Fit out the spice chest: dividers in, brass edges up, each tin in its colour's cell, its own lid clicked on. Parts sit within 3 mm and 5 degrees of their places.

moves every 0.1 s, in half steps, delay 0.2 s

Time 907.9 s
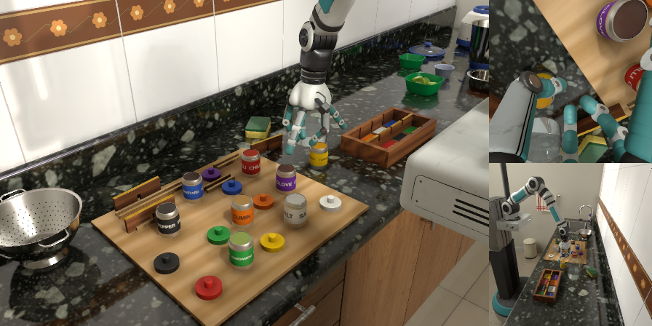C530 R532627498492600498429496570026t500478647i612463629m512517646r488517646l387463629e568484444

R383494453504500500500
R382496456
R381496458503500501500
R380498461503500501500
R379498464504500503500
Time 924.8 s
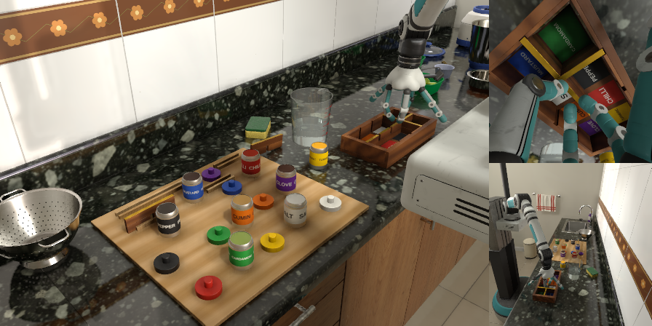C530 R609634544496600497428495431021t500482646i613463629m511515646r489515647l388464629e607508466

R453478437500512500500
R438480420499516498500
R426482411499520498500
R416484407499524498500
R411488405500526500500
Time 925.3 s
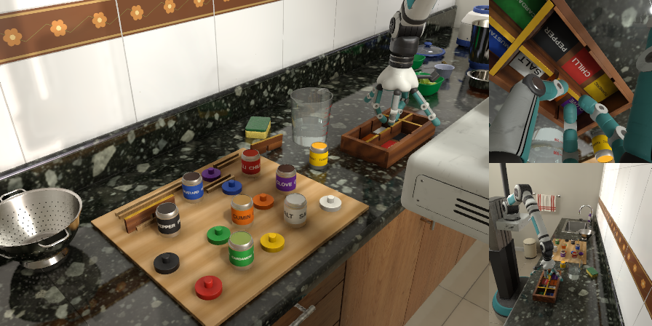C530 R595629527497600497419496441021t500482646i613463629m511515646r489515647l388464629e600492459

R407490407500528500500
R407490410497528499500
R403492412497530499500
R401492416500532500500
R398494419500532500500
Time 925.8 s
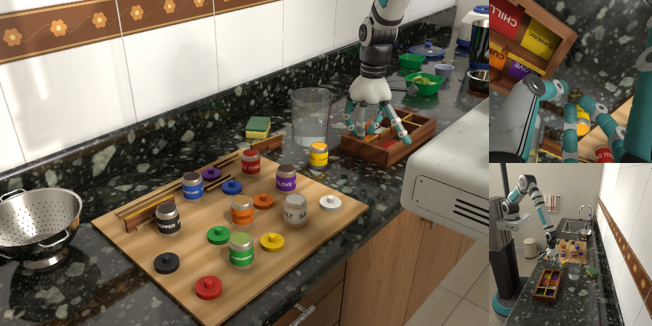C530 R572627504497600498408497462021t500482646i613463629m511515646r489515647l388464629e588481450

R397494422497532499500
R395494426497534499500
R392496429500534500500
R391498430500534500500
R390496433498534501500
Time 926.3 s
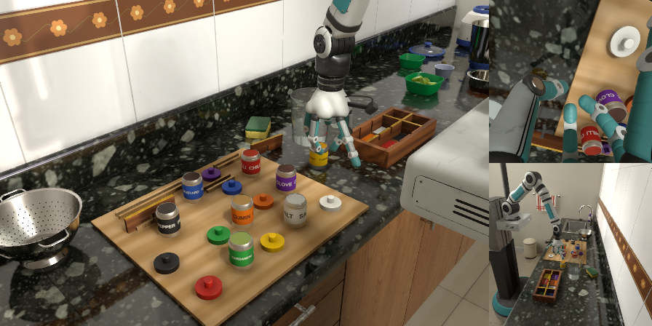C530 R539626481499600499400499496021t500482646i613463629m511515646r489515647l388464629e569476436

R388496438498534501500
R386498442500534500500
R385498445500534500500
R384498448498534501500
R383498450498532501500
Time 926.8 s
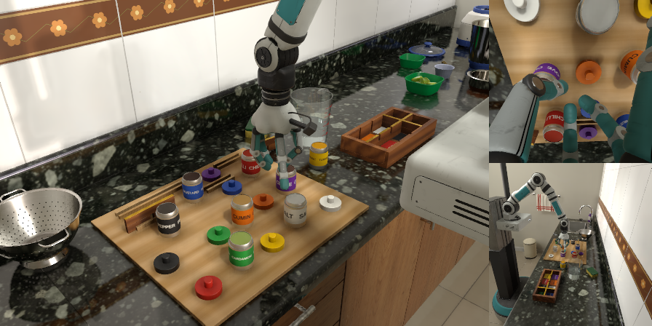C530 R511625465500600499403500525021t500482646i613463629m511515646r489515647l388464629e555478428

R383500453501530502500
R382500456501530502500
R380500461500528500500
R379500464500526500500
R380502468499526503500
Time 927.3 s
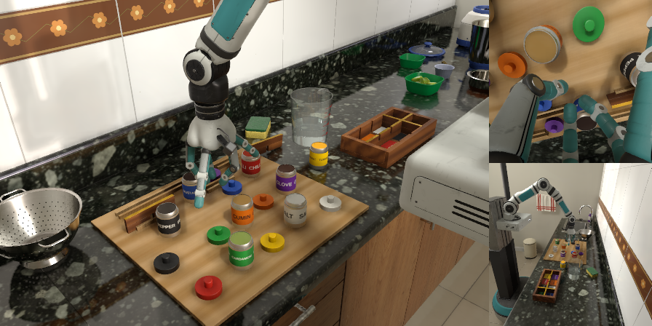C530 R477626452500600500415500552021t500482646i613463629m511515646r489515647l388464629e540486419

R381504475499524503500
R395506480501518502500
R414506486501514502500
R441506492499510503500
R467506498
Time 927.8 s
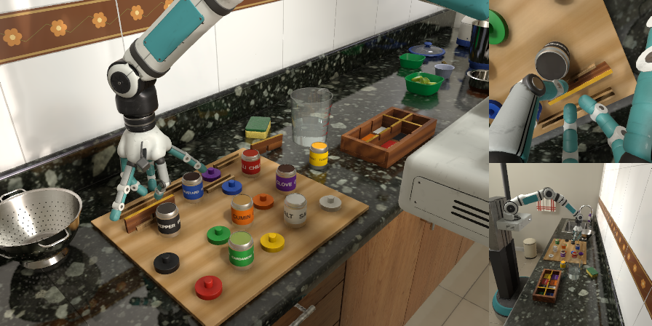C530 R445627444501600500428500569021t500482646i613463629m511515646r489515647l388464629e526506413

R484504500501502502500
hold
hold
hold
hold
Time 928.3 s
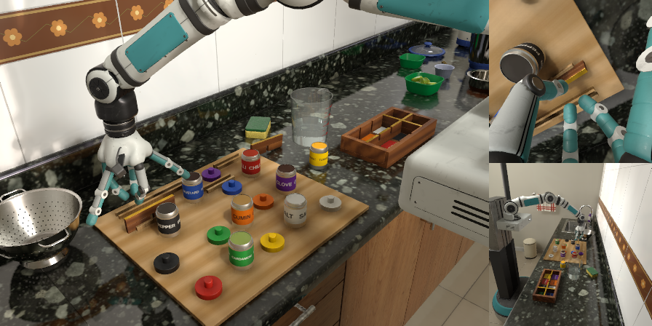C530 R438629443500600500431500572021t500482646i613463629m511515646r489515647l388464629e522516412

hold
R505498502
hold
R505496502
hold
hold
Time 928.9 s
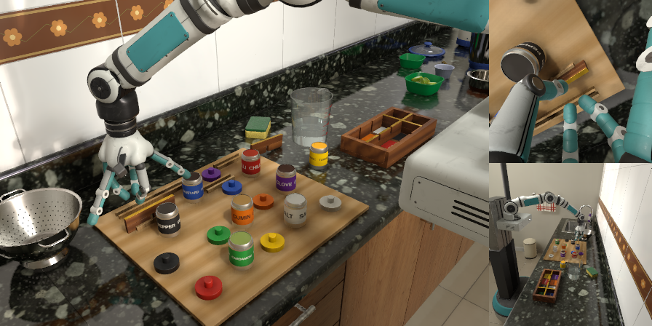C530 R438629444500600500431500572021t500482646i613463629m511515646r489515647l388464629e522516412

R503500501
R504514500
R506528499
R506538499
R504542500
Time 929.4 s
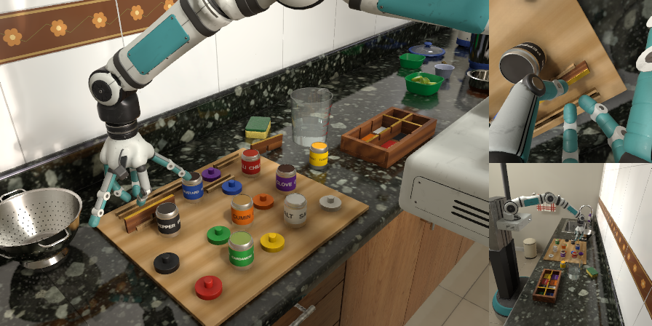C530 R438631444500600500431500572021t500482646i613463629m511515646r489515647l388464629e522517413

R504532500
R503518498
R502506499
hold
hold
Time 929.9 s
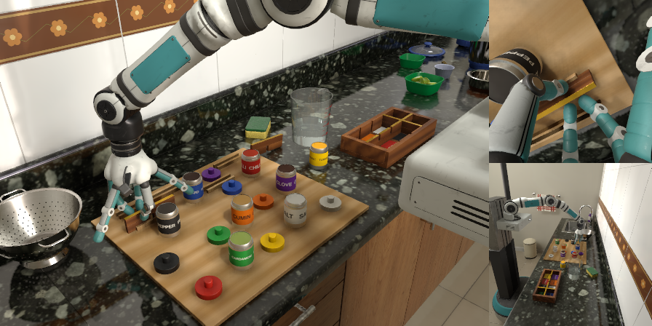C530 R439640444500600500431500572021t500482646i613463629m511515646r489515647l388464629e521523413

hold
R504498500t500503500m498498500r502497500
Rt500505500m498497500r503496500
Rm497496500r503496500
Rt500505500m497496500r504496500
Rt500505500m497496500r504496500
Rt500505500m497496500r504495500
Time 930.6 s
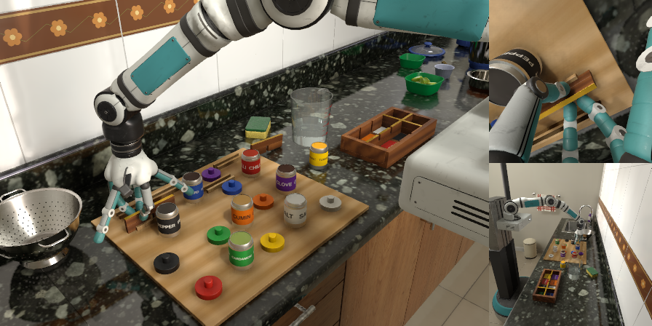C530 R439640444500600500431500572014t500486647i613463629m509513646r491512647l388464629e521523413

Rt500500499m497496500r501499499
Rt500506497m497495497r504494496
Rt500517489i497501502m491488490r509487489l504501504
Rt500526481i494502505m487482483r514480483l506502505
R503488501t500527480i494502505m486481483r515479482l506502505
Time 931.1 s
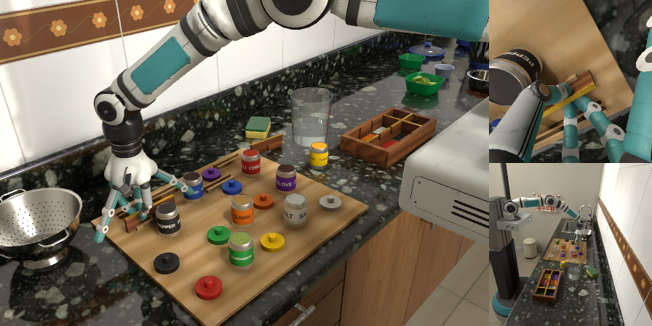C530 R439640444500600500431500572007t500488647i613463629m507509648r493509647l388464629e521523413

R503474501i494502505l506502505
R504454500500502500500i494502505l506502505
R508440502i494502505l506502505
R529432516499506498500i494502504l506502504
R552430533499514498500i494502504l505502503
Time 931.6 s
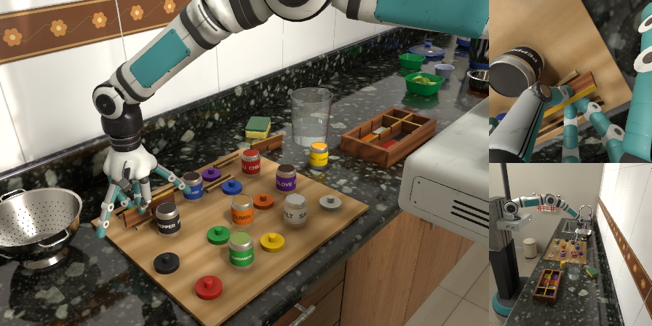C530 R439634444500600500431500573004t500491646i604466637m506508646r494508646l396466637e522516413

R576432547498518501500i495502503l504501502
R594440558500520500500i494502503l505502503
R604448564500524500500i495502503l506502503
R607454564499526498500i495502503
R607458564499526498500i495502502l504501502
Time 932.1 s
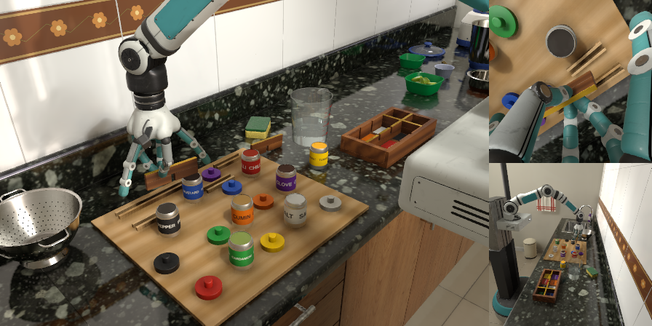C530 R457616455500600500443500582004t500491646i595469642m506508646r494508646l404469642e535493418

R608462566499528498500i497501501l504501502
R608466566501530497500
R610468567502530499500i499500500
R610470567500530500500
R610472567499532498500
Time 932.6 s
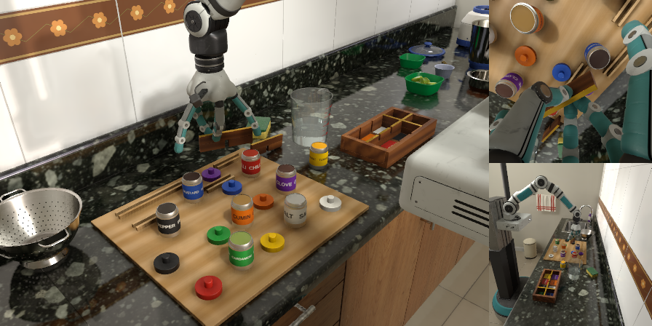C530 R483607472500600500464500593004t500491646i590471645m506508646r494508646l410471645e548481424

R608474568501532497500m487482485
R608476568502532499500
R610480567500532500500
R611482569499532498500
R611486569501532497500
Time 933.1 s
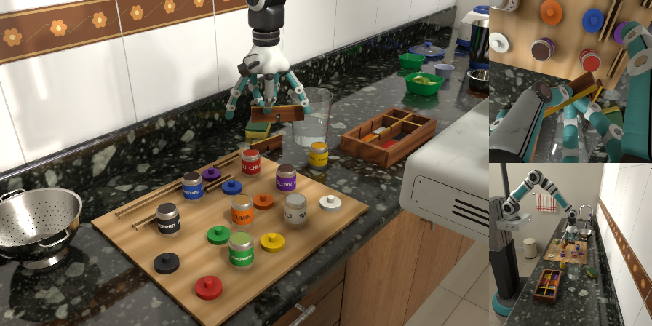C530 R516599492500600500497500600004t500491646i589471645m506509646r494508646l411471645e567472431

R611488569502534499500
R612490566500534500500
R611494569499532498500
R611500569501530497500
R610506567502530499500
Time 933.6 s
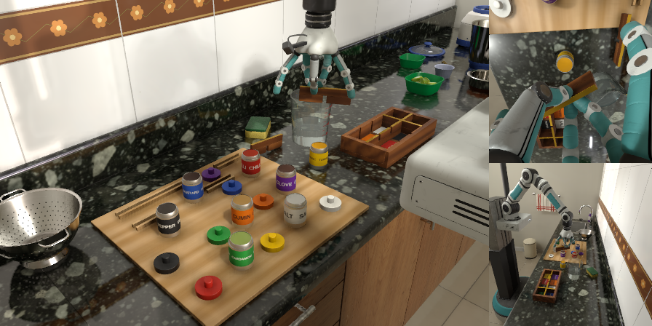C530 R544597510500600499526501597004t500491646i589471645m506509646r494508646l411471645e578472437

R609512565502528499500
R609520565501528497500
R607534564501526497500
R600548561502524499500
R586566553502524499500
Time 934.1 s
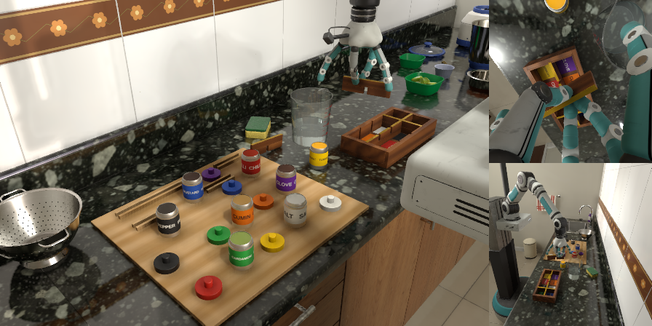C530 R577600531501600499554501584004t500491646i589471645m506509646r494508646l411471645e592481450

R571582541502522499500
R546584525502516499500
R523574512502512499500t500526480m488483486r515479482
R506554503502508499500
R502532499502504499500
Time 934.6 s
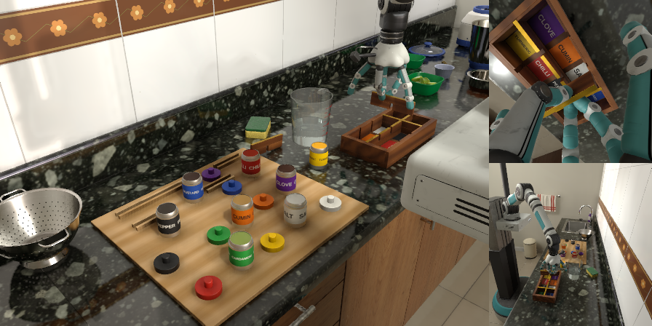C530 R597621543500600499569501572004t500491646i589471645m506509646r494508646l411471645e600498462

R501512497
hold
hold
hold
hold
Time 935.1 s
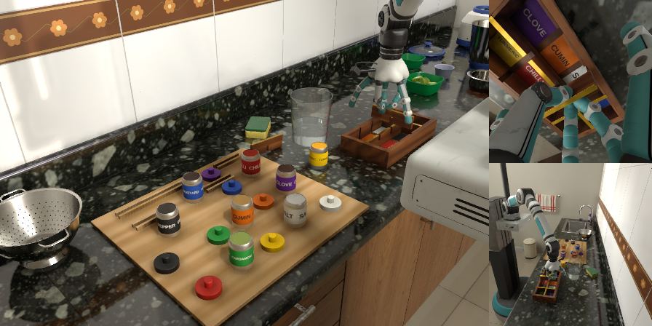C530 R597627543501600499571500570004t500491646i589471645m506509646r494508646l411471645e600501463

hold
R497498495
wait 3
R501500497
R501504497497500499500
R501508497497498499500
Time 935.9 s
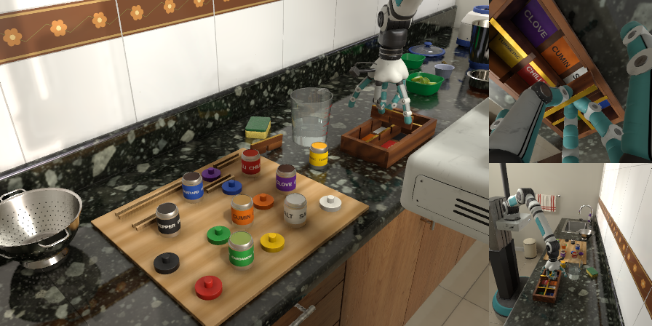C530 R597628543501600499571500570004t500491646i589471645m506509646r494508646l411471645e599501463

R501510497499498498500
R499508498499498498500
R498504497499498498500
R497502495499498498500
R495500496500498500500r515478481
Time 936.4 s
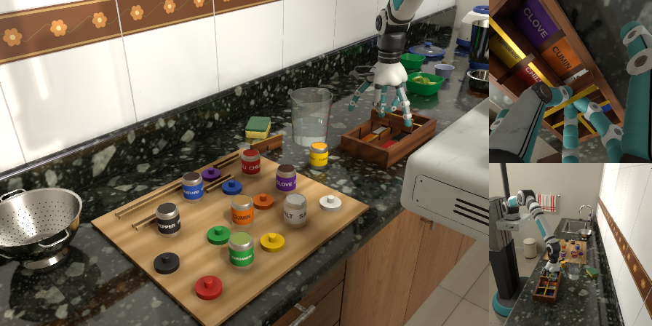C530 R597630543502600497570500571004t500491646i589471645m506509646r494508646l411471645e599504464

R496500497502500503500
R499502498506502506500
R502502499507502505500
R502502499507500505500
R502502499505496504500m489483487
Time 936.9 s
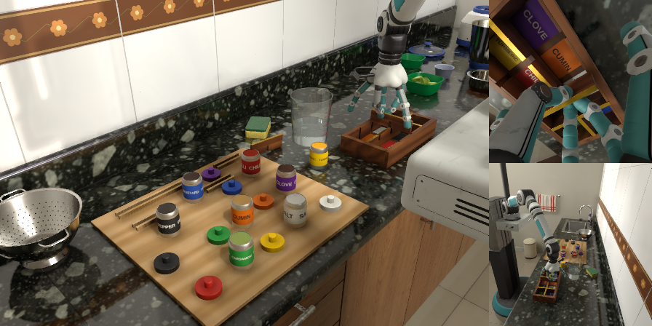C530 R597631543500600500570500571004t500491646i589471645m506509646r494508646l411471645e600503464

R502504499503496505500
R501506497505498504500
R500508496507502505500
R500512496506502506500
R502510495506502506500
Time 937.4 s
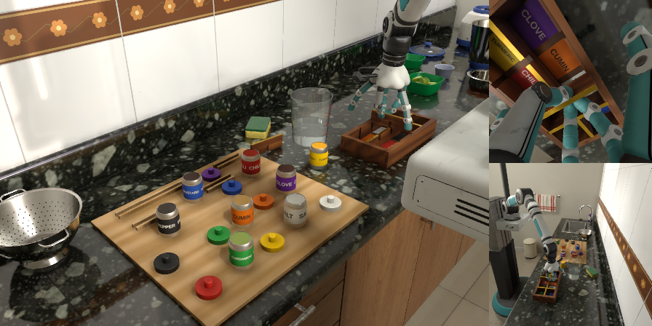C530 R597631543496600504569500572004t500491645i589471645m506509646r494508646l411471645e601501464

R502508495
R502506495500500500500
hold
hold
hold
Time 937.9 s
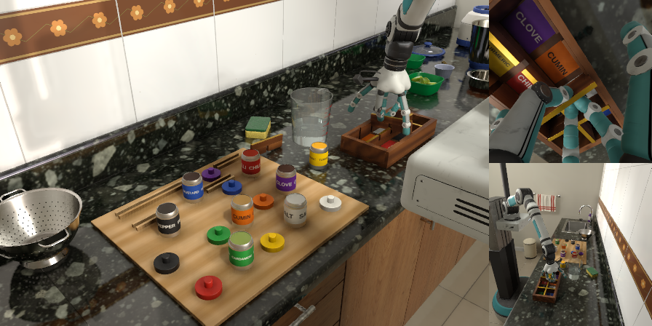C530 R597634543494600507570500571004t500491645i589471645m506509646r495509646l411471645e602501464

R499494498492500493500
R497488499486500487500
R496486500486500487500
R497484502490500490500
hold
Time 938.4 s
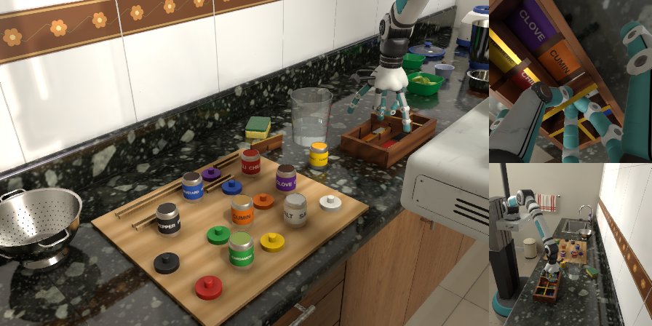C530 R596632543501600499570501571004t500491645i589471645m506509646r495509646l411471645e599504465

hold
hold
R499486498
R500474496500498500500
R503462489498488501500
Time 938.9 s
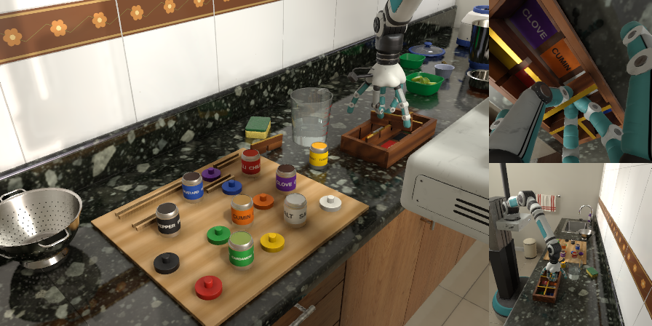C530 R596630543503600497570500571004t500491645i589471645m506509646r495509646l411471645e599505465

R510454481499476503500
R523460467499462503500
R535474451497450504500r513476480
R539488442497440506500
R541498438497434506500
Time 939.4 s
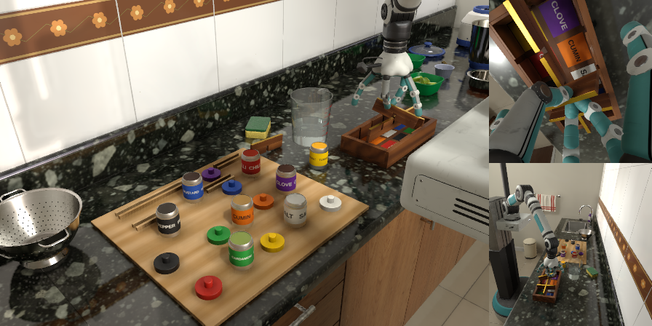C530 R600622538502600497552502585004t500491645i589471645m507509646r496509646l411471645e600496461

R541502441499432507500
R537508443499432507500
R536516446499432507500
R535522448499432507500
R535528451502434508500
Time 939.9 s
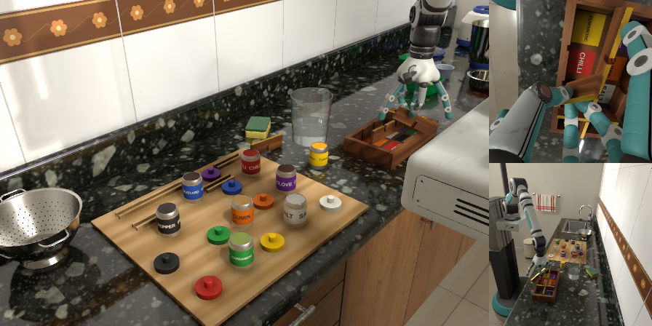C530 R611623521497600495485504599004t500491645i589471645m506509646r495509646l411471645e608486455

R533536452502436508500
R526542460503444505500
R517544472502454503500
R507536484502470503500
R503526494501482502500
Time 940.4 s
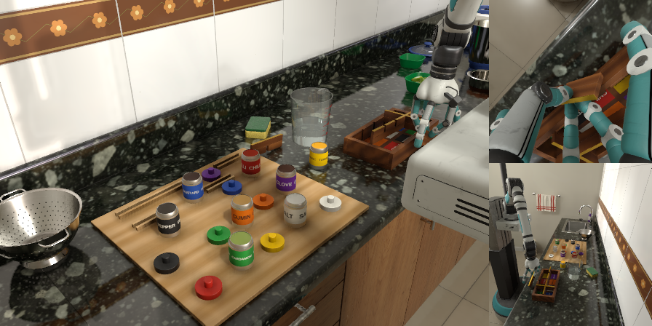C530 R619634510493600494435500576004t500491645i589471645m506509646r495509646l411471645e614488456

R503514496
R501502497500498500500
hold
hold
R501512497
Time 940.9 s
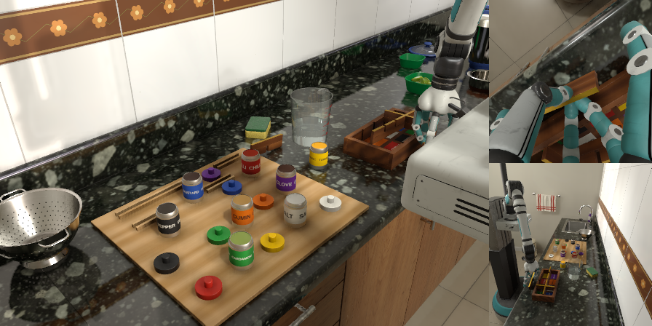C530 R619638510493600494429499570004t500491645i589471645m506509646r495509646l411471645e615491457

R501524497501500502500
R499524498t501525480m489482486r512476481
R499516498
R499506498
hold
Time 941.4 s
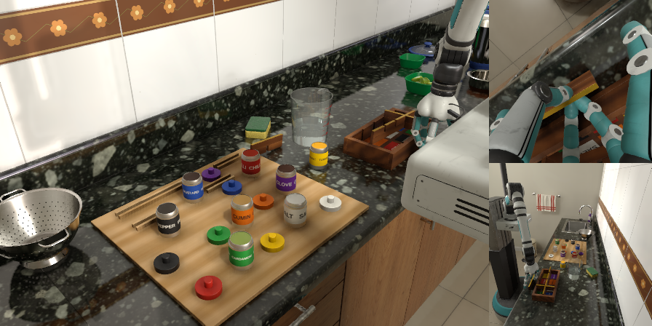C530 R619642510492600494429498570004t500491645i589471645m506509646r495509646l411471645e615494459

hold
Rt501514492m494490494r506487492
Rt500500501m500499500r500499500
Rt500499500m500501500r500501500
Rm500501499
R501498497t500500498r500500499
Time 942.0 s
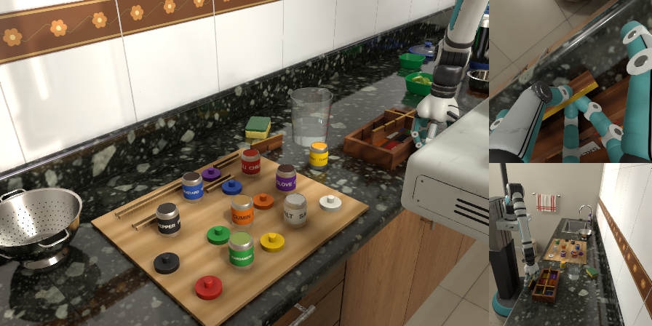C530 R619643510492600495429498570006t500489647i589471645m507510647r494509647l411471645e615494459

R501496497t500500499i502499499m500500499r499501499l498500499
R501492497t500496499i503499499m502503499r497504499l497499499
R499484498t500493500i513496493m503504500r496504500l487496493
R499468498501500497500i516495491l486495491
R502452499503500496500t500496501i515495490l488496492
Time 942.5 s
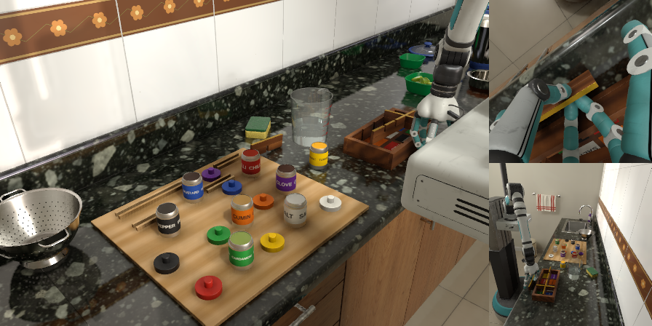C530 R619642510492600495429498570012t500487645i591470644m509512646r492512646l408470644e615493458

R510444506504502495500t500499501i512496491l490497492
R518444515505504493500i508498493l491497492
R522464520505504493500l493498494
R522490522503502494500l495498496
R515508515503500496500i502499498
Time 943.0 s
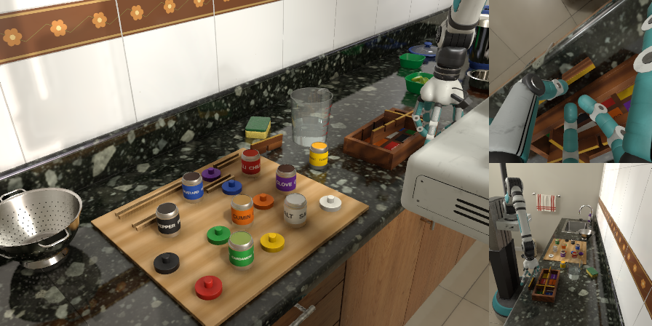C530 R622629513497600498430499571020t500481646i611464631m511515646r490515647l391465632e614485453

R507514505i502499498
R502508499502500499500
Ri504499496
hold
hold
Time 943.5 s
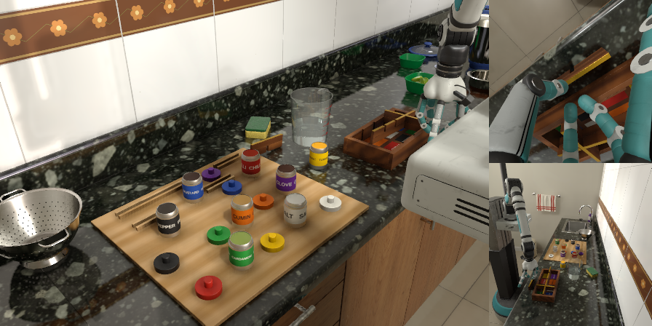C530 R625631516499600500430500572020t500481647i610465632m511515646r490515647l387463629e615487455

R500514496
R500530496
R500540496501498497500
R500542496
R498532497
